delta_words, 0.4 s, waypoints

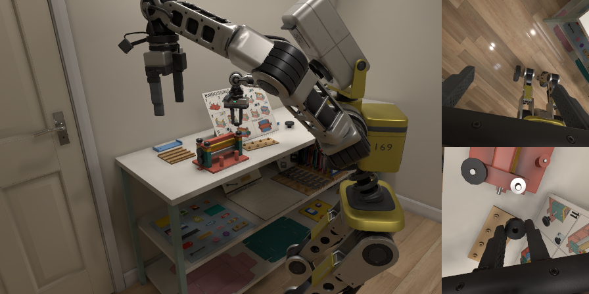R 56 473 1465, -1 100 0, -95 0 33, 28. L -127 180 722, 0 100 0, 25 0 97, 110. Base. Camera 622, -2 38 93, 100 5 0

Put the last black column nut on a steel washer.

R left 21 up 12 near 27 ccw 34 close 12
